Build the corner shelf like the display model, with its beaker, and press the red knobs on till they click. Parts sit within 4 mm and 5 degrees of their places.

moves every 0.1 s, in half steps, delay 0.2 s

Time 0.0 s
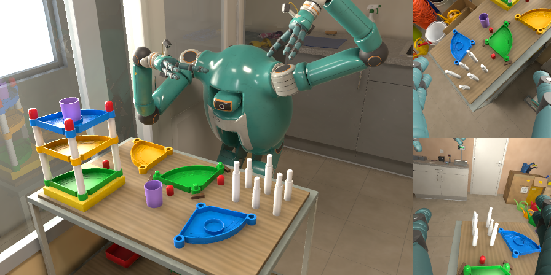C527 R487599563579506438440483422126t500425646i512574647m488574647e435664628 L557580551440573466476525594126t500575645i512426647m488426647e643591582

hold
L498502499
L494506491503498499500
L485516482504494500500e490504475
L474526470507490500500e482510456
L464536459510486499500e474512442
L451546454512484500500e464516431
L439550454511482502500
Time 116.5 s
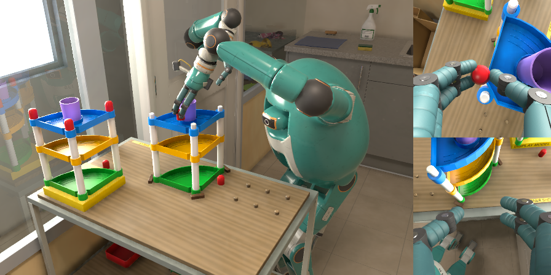C527 R503613581469582452416500554045t500468646i512531647m488531646e486593668 L482614516454588507529507595015t500516644i512485646m488484646e567591477

L533506496
L523506497
L514506499
L507508500
L503510499
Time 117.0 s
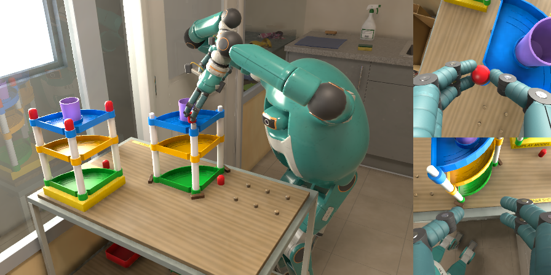C527 R503613581469582452416500554045t500468646i512531647m488531646e486593668 L489615515454588507529507595015t500516644i512485646m488484646e574592473

L500514500e505498499
L500518500
L500516500
L500514500
L500508500
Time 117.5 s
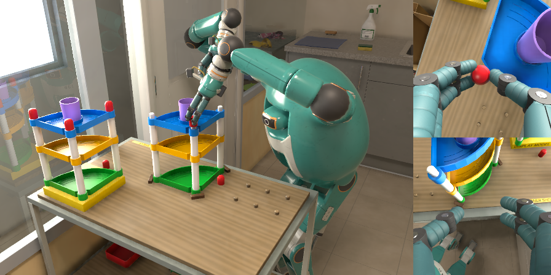C527 R503613581469582452416500554045t500468646i512531647m488531646e486593668 L490619515454588507529507595015t500516644i512485646m488484646e575593472

hold
Lt500475488i500520491m500523490
Lt500472485i500523489m500525488
Lt500468481i500526486m500529485
L500508500
L500512500i500526487
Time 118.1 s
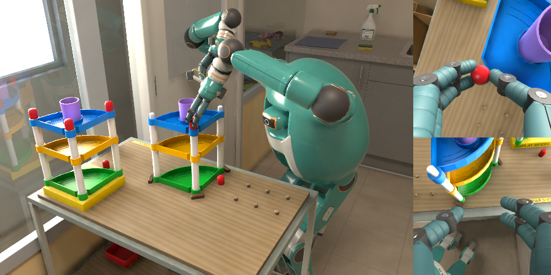C527 R503613581469582452416500554045t500468646i512531647m488531646e486593668 L490620515454588507529507595014t500516644i512486646m488484646e575593472

L500516500t500469482
L500520500
L498524499
L498528499
L498532499t500468481m500529486
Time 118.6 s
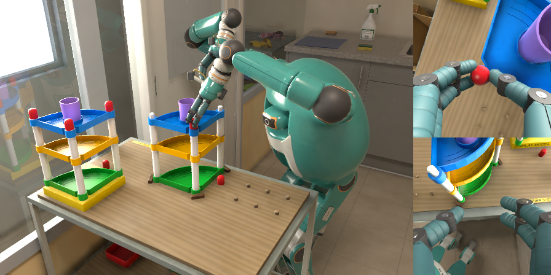C527 R503613581469582452416500554045t500468646i512531647m488531646e486593668 L490621515452587507529508595014t500515644i512485645m488484646e576593472

L498536499
L498540499
L499544497
R497502498 L497502498499500497500
L497500498500500496500
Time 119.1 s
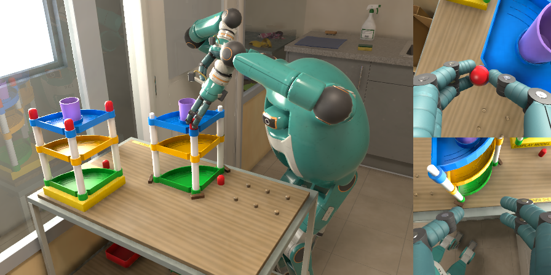C527 R503613581469582452416500554045t500468646i512531647m488531646e486593668 L490621516451587507529508595014t500514643i512484646m488483646e576594471

hold
hold
hold
hold
L500504500500500496500t500481491i500517494m500519493
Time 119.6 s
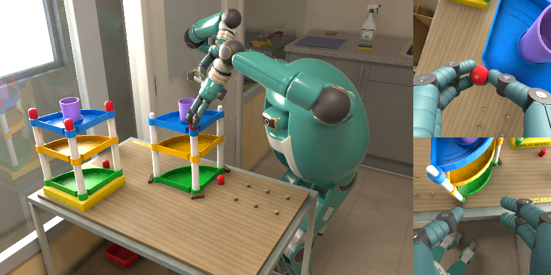C527 R503613581469582452416500554045t500468646i512531647m488531646e486593668 L490621515452587507529508595014t500514643i512485646m488483646e575594472

Lt500497499i500503499m500503499
L500504500t500501500i500499500m500499500
Lt500502500i500498500m500498500
L498502499t500503500i500497500m500497500
L498502499t500506500i500493500m500493500
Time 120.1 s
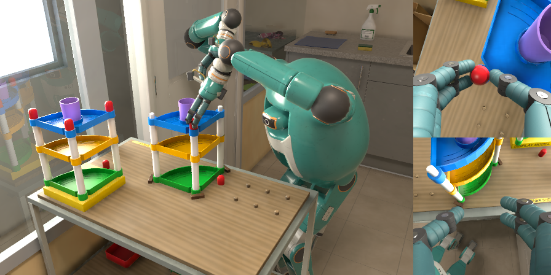C527 R503613581469582452416500554045t500468646i512531647m488531646e486593668 L490621515453588507529508595018t500517644i512482646m488481647e575593472

Lt500515501i500486500m500488499
Lt500512501i500489500
Lt500508501m500494500
R498502499t500498500i500502500m500502500 L500498500
R488508497 L503488499t500501501
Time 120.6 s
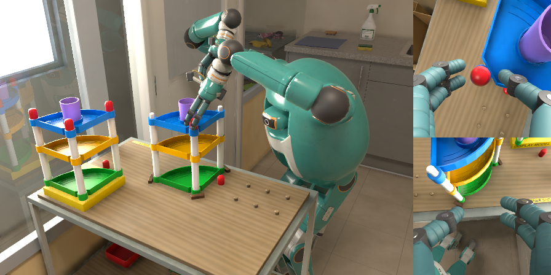C527 R503613581469582452416500554045t500468646i512531647m488531646e486593668 L490621515454588507529508595044t500531645i512470646m488469646e575594472

R473518495500502500500t500498500i500502500 L508476498
R451530489500504500500 L527472491
R432542484499506502500 L547478484
R420552482497506501500 L567506475
R414556480497506501500 L577534470
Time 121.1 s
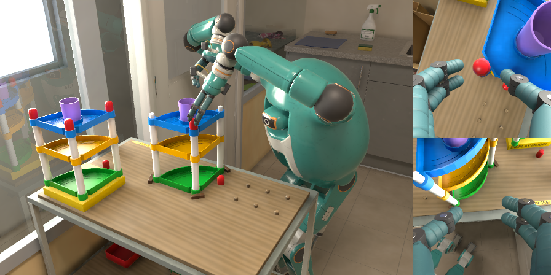C527 R493619578467582453417499556049t500466646i512532647m488532646e484599670 L495615513454588507529508595046t500532646i512469646m488469647e580592471

R409558480499508502500 L575544469
R409558480499508502500 L563538473
R411560481497508501500e494536499 L545530480
R408560481496508502500e495534497 L529520487
R408558481498506503500 L515510495
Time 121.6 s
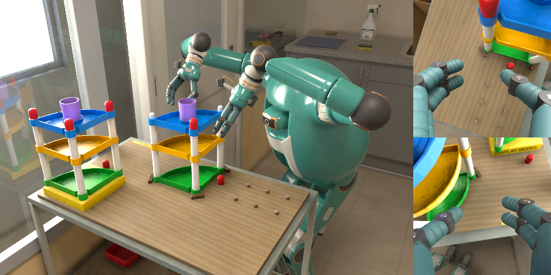C527 R468635573464581453421500561049t500466646i512533647m488532646e481611671 L513625506453588507529508595046t500532646i512469646m488469647e601596465

R409558480499506502500
R410558478497508501500 L498502499
R409558480496508502500
R409556480498508503500
R409556480499508502500e493526465
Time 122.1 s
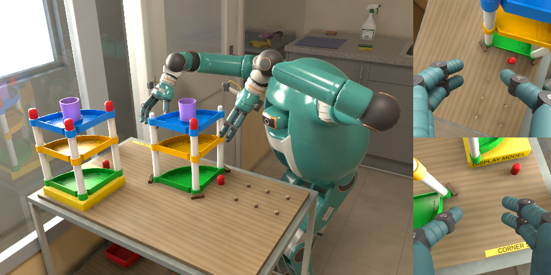C527 R443651568460580455425500566049t500466646i512533647m488532646e479621667 L515626505454588507529508595046t500532646i512469646m488469647e603596465

R410558478497506501500e493524461
R412556479496506502500 L500500500
R418550481498508503500
R429546482499506502500
R447534487499504502500
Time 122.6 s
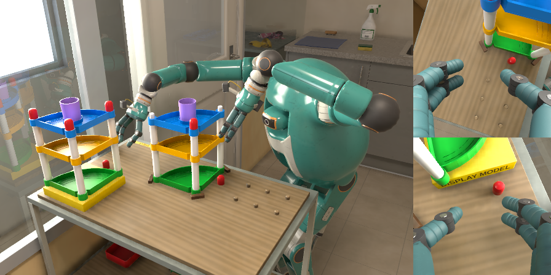C527 R419667563456578457430500571049t500466646i512533647m488532646e478629655 L515626505454588507529508595046t500532646i512469646m488469647e603597465

R466522491
R482510496499502502500
hold
R500498500
hold
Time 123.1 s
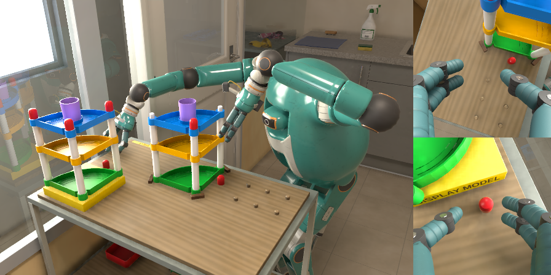C527 R410672561454578457431499573049t500466646i512533647m488532646e478632648 L515626505454588507529508595046t500532646i512469646m488469647e603597465

R498502499t500504500i500496500m500496500
R490518496t500505500i500495500m500495500
R484534492498500499500t500505500i500495500
R483540490t500505500i500495500m500495500
R487534490t500505500i500495500m500495500
R493526493t500505499m500497500
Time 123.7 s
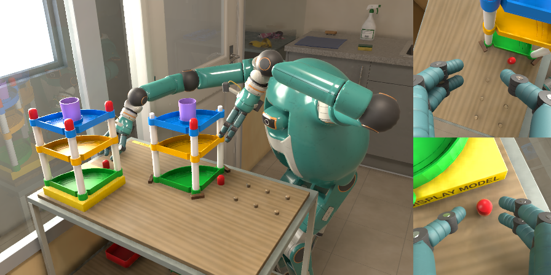C527 R407678559454578457431500573039t500472646i512527647m488527646e478635645 L515626505454588507529508595046t500532646i512469646m488469647e603597465

R496520495t500514495i500489497m500490497
R497514498t500505499i500497499m500497499
R498510499t500497501i500501500m500501500
Ri500505502m500504502
Ri500503501
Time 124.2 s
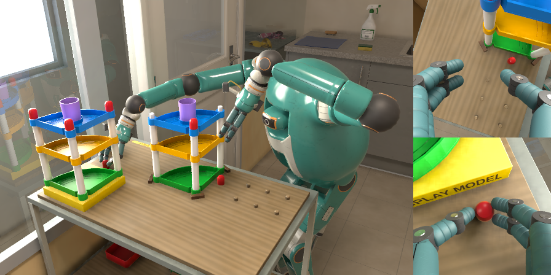C527 R406683558454578457431500573024t500480644i512520645m488521645e479638643 L515626505454588507529508595046t500532646i512469646m488469647e603597465

Rm500501501
hold
Rt500503500i500496500m500496500
R498500499t500504500i500495500m500495500
Rt500504500m500495500
R498500499t500504500i500495500m500495500
Rt500504500i500495500m500495500
